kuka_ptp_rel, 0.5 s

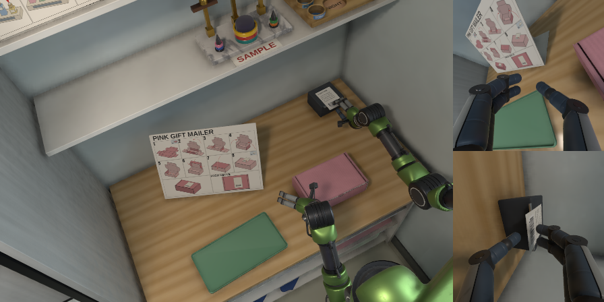R joints 3 35 68 2 -72 -4, 855 -242 78, 94 3 -34, 34 1 94, 25, tips 0 -21 146, 12 20 147, -12 20 146. L joints -8 2 138 9 -107 58, 545 195 169, 80 30 -51, -18 -70 -69, 24, tips 0 21 145, 12 -20 146, -12 -20 147. Torso joints 508. Base. Camera 14 487 1411, 55 -13 -83, -42 -90 -14

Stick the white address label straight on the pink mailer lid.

R: PTP_REL {A1 0.00, A2 0.88, A3 -1.65, A4 0.01, A5 0.77, A6 -0.03}
R: GRIP(6.2)
R: SET_thumb({thumb_x 0.0, thumb_y 10.3, thumb_z 0.0})
R: SET_index({index_x 0.0, index_y -10.0, index_z 0.0})
R: SET_middle({middle_x 0.0, middle_y -8.8, middle_z 1.0})
L: GRIP(23.4)
